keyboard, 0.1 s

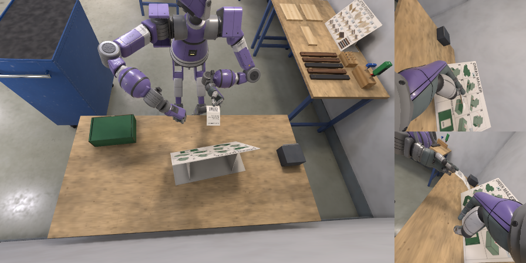R -32 866 501, 5 100 -1, 99 -5 -11, 8, tips 15 30 124, 15 63 125, 6 43 74, -10 40 66. L 161 828 579, -33 -21 -92, -87 -31 39, 0, tips 8 -50 121, 18 -43 123, 6 -44 74, -10 -41 66. Base. Camera 1039, 7 89 45, 100 -8 0

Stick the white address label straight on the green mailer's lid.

B -4 -17 0.3
